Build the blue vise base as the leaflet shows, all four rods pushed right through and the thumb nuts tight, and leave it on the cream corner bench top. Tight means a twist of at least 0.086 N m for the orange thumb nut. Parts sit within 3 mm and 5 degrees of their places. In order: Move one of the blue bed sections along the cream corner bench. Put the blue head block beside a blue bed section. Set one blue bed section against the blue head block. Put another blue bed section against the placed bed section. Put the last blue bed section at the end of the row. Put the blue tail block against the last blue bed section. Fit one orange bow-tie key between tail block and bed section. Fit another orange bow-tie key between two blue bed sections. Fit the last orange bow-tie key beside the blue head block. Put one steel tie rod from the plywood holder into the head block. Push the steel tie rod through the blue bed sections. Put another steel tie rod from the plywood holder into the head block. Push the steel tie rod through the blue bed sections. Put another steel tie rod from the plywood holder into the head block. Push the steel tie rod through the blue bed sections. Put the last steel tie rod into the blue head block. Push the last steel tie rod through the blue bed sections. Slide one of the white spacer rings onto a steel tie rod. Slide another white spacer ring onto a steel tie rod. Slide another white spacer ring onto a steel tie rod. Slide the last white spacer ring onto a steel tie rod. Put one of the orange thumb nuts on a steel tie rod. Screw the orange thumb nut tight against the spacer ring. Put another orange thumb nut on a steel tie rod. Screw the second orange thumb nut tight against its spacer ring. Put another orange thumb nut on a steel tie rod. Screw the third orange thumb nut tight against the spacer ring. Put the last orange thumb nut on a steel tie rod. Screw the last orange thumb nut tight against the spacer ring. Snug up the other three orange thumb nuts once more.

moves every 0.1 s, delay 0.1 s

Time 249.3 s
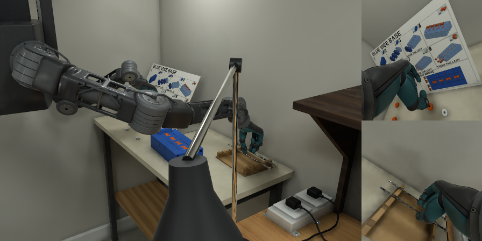C520 R565638538500600501587500550018t515530624i524563626m506563626r490540566e477576466 L464621626505600507445509417014t518473606i517432607m506457575r490460566e367615621

R500510500t501504499i500497499m500497499r500500499
R500513501t501500500i500499500m500499500
R501511501t500500501
R500507500
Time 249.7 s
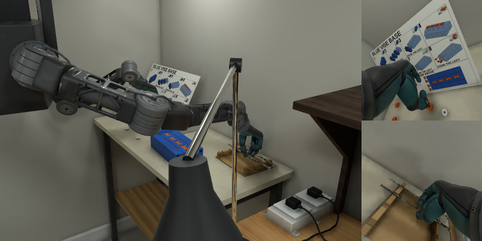C520 R565642538499600501587500549015t516532624i524562625m506561625r490540566e477577467 L464621626505600507445509417014t518473606i517432607m506457575r490460566e367615621

R500502500t500501500i500499500r500500501
Ri500499500
Rt500507500i500494500m500494500
Rt500505500
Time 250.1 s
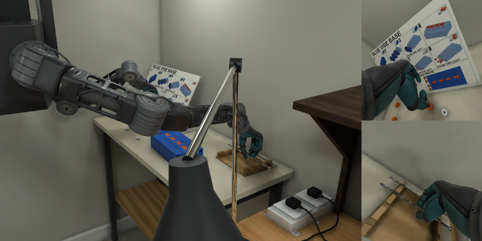C520 R565643539500600501587500549013t515533624i524561626m506561626r490540566e476577468 L464621626505600507445509417014t518473606i517432607m506457575r490460566e367615621

Rt500505500i500494500m500494500
Rt500506500i500494500m500494500
Rt500502499i500498499m500498499
Rt500507497i499497498m500497497r500500498
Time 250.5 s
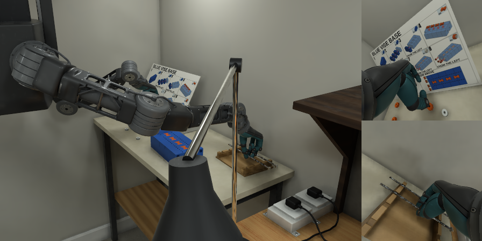C520 R565643539500600501587500549003t515537626i524555626m506555627r490540566e476577468 L464621626505600507445509417014t518473606i517432607m506457575r490460566e367615621

Rt501512495i498496497m500496496r500500497
Rt501513495i498495498m500495497r500500497
Rt501511496r500500497
Rr500500497
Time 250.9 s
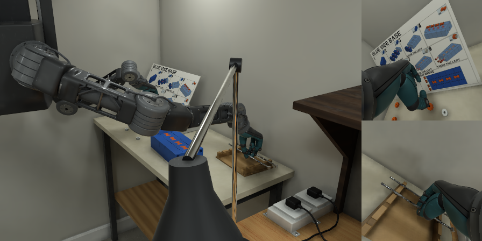C520 R565643539500600501587500549001t515539624i523555625m507555625r490540563e476578468 L464621626505600507445509417014t518473606i517432607m506457575r490460566e367615621

Rr500500497
R500498500
R499490499r500501497
R496480495499501499500
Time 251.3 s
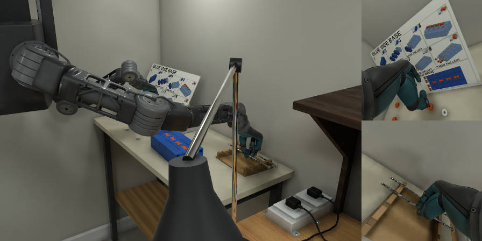C520 R565643539499600501587500549001t515539624i523555625m507555625r490540560e476577467 L464621626505600507445509417014t518473606i517432607m506457575r490460566e367615621

R484478483497503498500
R470482469494505497500r500501498
R460487460492506496500
R456489459491506496500e486489446
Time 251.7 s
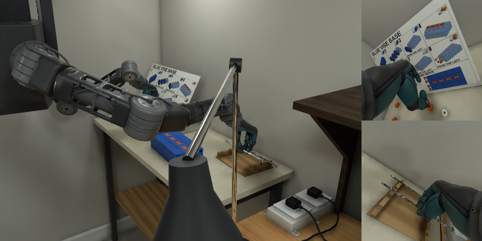C520 R556634529503600495590499544001t515539624i523555625m507555625r490542557e475575454 L464621626505600507445509417014t518473606i517432607m506457575r490460566e368615621

R456489459491506496500m499495498r500501499e484486450
R457489459492506496500
R460491463492506497500
R465494470493505498500
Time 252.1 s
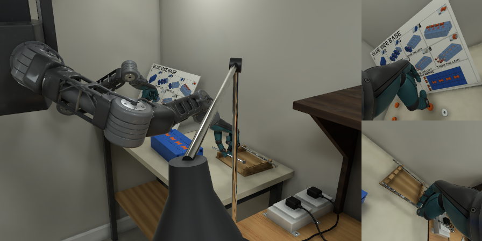C520 R536629510510598481593498535001t515539624i523555625m506555625r490543556e466569429 L464621626505600507445509417014t518473606i517432607m506457575r490460566e368615621

R477498486495503499500
R488503500
R496504505
R499502502
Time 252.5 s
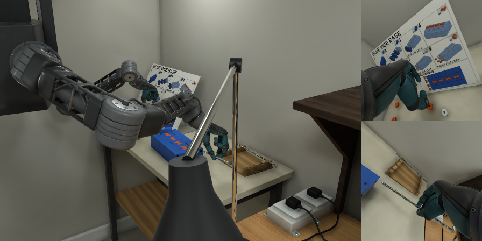C520 R529629507510597477594498533001t515539624i523555625m506555625r490543556e465569425 L464621626505600507445509417014t518473606i517432607m506457575r490460566e368615621

hold
hold
hold
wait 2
R496497503498500499500
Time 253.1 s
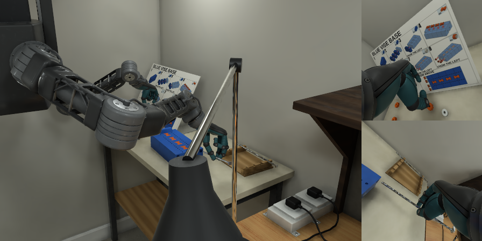C520 R529630507510597477594498533001t515539624i523555625m506555625r490543556e465569426 L464621626505600507445509417014t518473606i517432607m506457575r490460566e368615621

R492495506497500498500
R492495507497501498500
R494496506497502499500
R496497504497501499500
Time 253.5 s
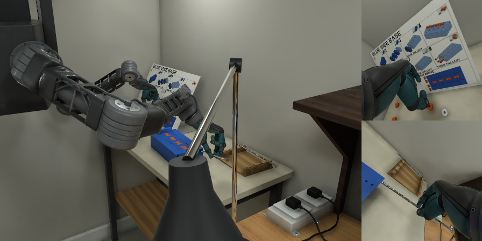C520 R527628508512596474595497533001t515539624i523555625m506555625r490543556e466570427 L464621626505600507445509417014t518473606i517432607m506457575r490460566e368615621

R497499504497501499500
hold
hold
hold
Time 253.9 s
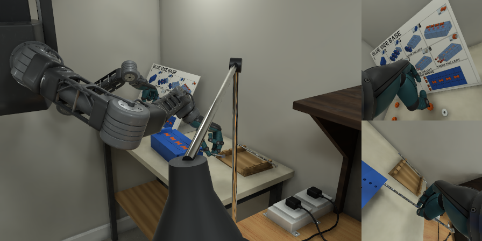C520 R526628510513595470595497531001t515539624i523555625m506555625r490543556e467571430 L464621626505600507445509417014t518473606i517432607m506457575r490460566e368615621

hold
hold
R500500499
hold
R500499499
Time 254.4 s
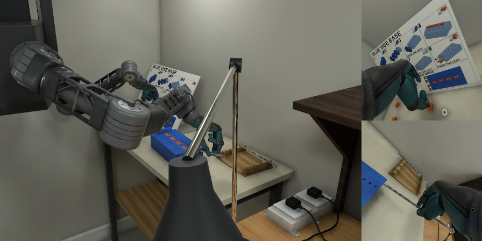C520 R526627510513594470595497531001t515539624i523555625m506555625r490543556e467571430 L464621626505600507445509417014t518473606i517432607m506457575r490460566e368615621

R499498500
R499497500501500500500t500510497
R499498500
R499499500502499501500
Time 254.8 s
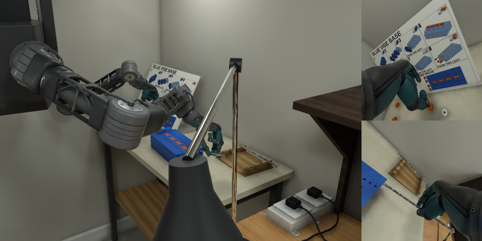C520 R525627509513595470595497531001t515539624i523555625m506555625r490543556e466570429 L464621626505600507445509417014t518473606i517432607m506457575r490460566e368615621

R500500500502498501500
R502503500503497502500
R503505500505497503500
R505506499506496503500
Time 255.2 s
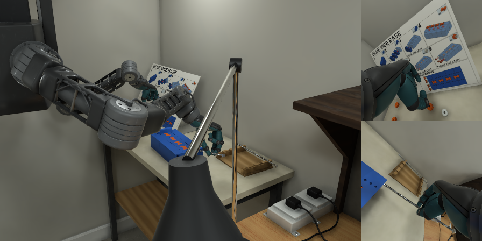C520 R526627510512596473594498533001t515539624i523555625m506554625r490543556e466570428 L464621626505600507445509417014t518473606i517432607m506457575r490460566e368615621

R507508498507495503500m500496499
R507509499507495504500
R506509500507495504500
R506508500507495504500
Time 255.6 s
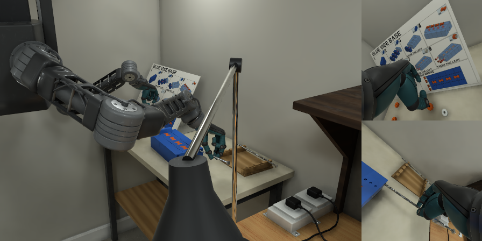C520 R528631510507599485592500540001t515539624i523555625m506554625r490543556e464569424 L464621626505600507445509417014t518473606i517432607m506457575r490460566e368615621

R506508500507495504500
R505509501507496503500
R505509502507496503500
R504509504507495504500
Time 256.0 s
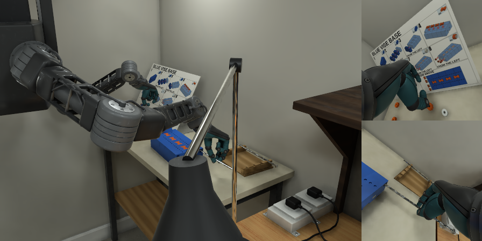C520 R530634510503600494589500545001t515539624i523555625m506554626r490543556e463569423 L464621626505600507445509417014t518473606i517432607m506457575r490460566e368615621

R505509504507496503500e501499501
R503506503504498502500
hold
hold
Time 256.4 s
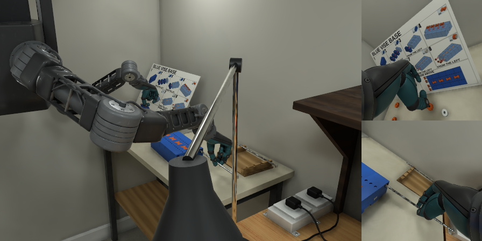C520 R532638512499600502587500550001t515539624i523555625m506555626r490543556e463569423 L464621626505600507445509417014t518473606i517432607m506457575r490460566e368615621

hold
hold
R494500512
R487500524500499500500
R484500530
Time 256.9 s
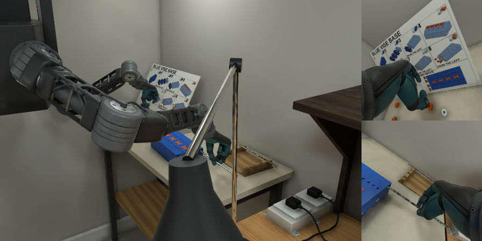C520 R529638517499600502586500550001t515539624i523555625m506555626r490543556e464570425 L464621626505600507445509417014t518473606i517432607m506457575r490460566e368615621

R485500529
R485500528
R486500527t500507497i500496498m500497498
R491500517t500502499i500498499m500499499
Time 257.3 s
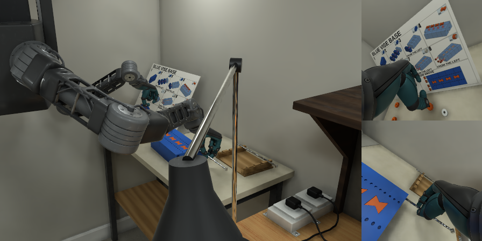C520 R523638527499600502586500551001t515539624i523555625m506555626r490543556e466573430 L464621626505600507445509417014t518473606i517432607m506457575r490460566e368615621

R496500506t500499500i500501500m500501500
Rt500497500i500503500m500503500
Rt500495500i500505500m500505500
Rt500492500i500509500m500509500r500498504
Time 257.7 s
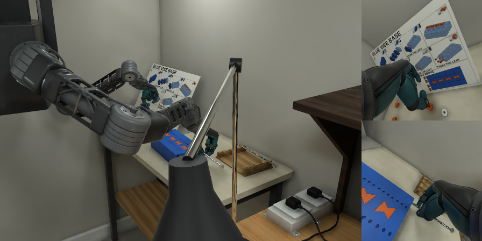C520 R522638530499600502586500551008t515536624i524559625m506558625r490543556e467575432 L464621626505600507445509417014t518473606i517432607m506457575r490460566e368615621

Ri500506500m500507500r500497506
Rr500498507
R502500497501500500500r500500506
R508500486504500502500
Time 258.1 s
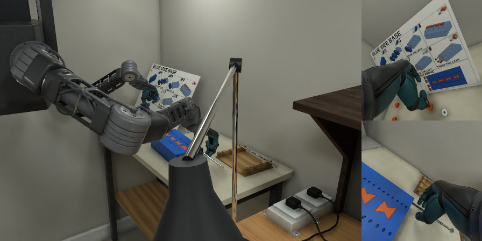C520 R522638530499600502586500551020t515530624i524564625m506565625r490540563e467575432 L464621626505600507445509417014t518473606i517432607m506457575r490460566e368615621

R515500472507501504500m500499500r500500502
R522500459510501506500
R526501453512501507500r500500501e488483475
R528501450514501507500e488482477
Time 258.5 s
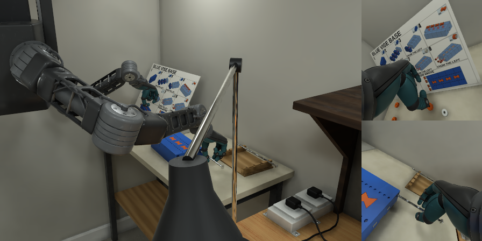C520 R529638518492599514587500550020t515529624i524564625m506564625r490540566e463572425 L464621626505600507445509417014t518473606i517432607m506457575r490460566e368615621

R527500451514501507500
R520500458512502506500
R510501470509501505500
R497502487505500503500
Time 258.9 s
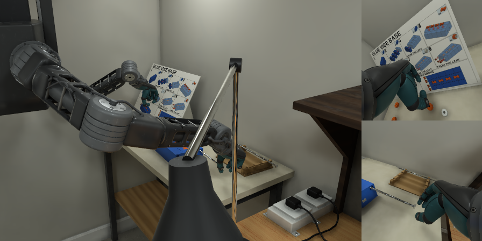C520 R538638498483593533588499548020t515529624i524564625m506564625r490540566e458566417 L464621626505600507445509417014t518473606i517432607m506457575r490460566e368615621

R487502502
R483501516
R483500525
R482500533
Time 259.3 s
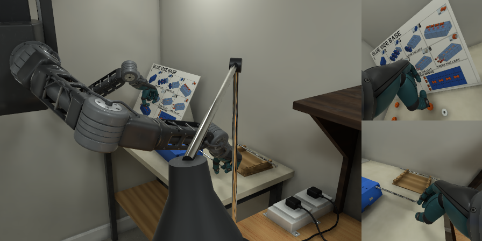C520 R533639501482592534588499548020t515529624i524564625m506564625r490540566e457565415 L464621626505600507445509417014t518473606i517432607m506457575r490460566e368615621

R480500537
R479500538
R480500537
R481500535
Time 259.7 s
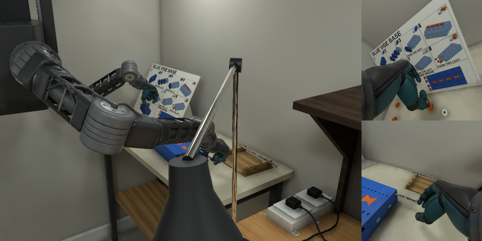C520 R524639519482592534588500548020t515529624i524564625m506564625r490540566e459569419 L464621626505600507445509417014t518473606i517432607m506457575r490460566e368615621

R483500532
R487500523
R492500514
R497500506
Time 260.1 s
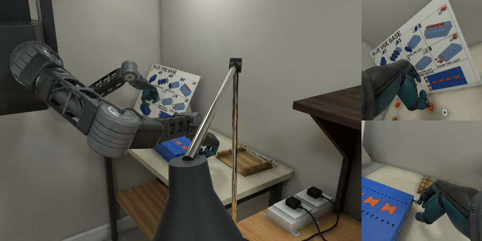C520 R518638528482592534588500548020t515529624i524564625m506564625r490540566e461572423 L464621626505600507445509417014t518473606i517432607m506457575r490460566e368615621

hold
hold
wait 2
R497498499500501500500
R495496499
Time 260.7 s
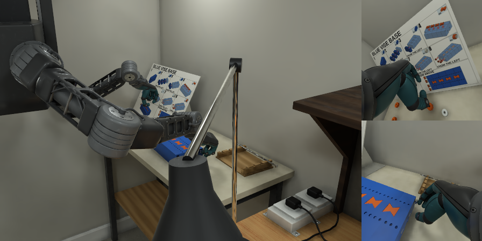C520 R518638529482592534588500548020t515529624i524564625m506564625r490540566e461573424 L464621626505600507445509417014t518473606i517432607m506457575r490460566e368615621

R495497501
R497499503500500501500
R498501504e503498502
R499502503
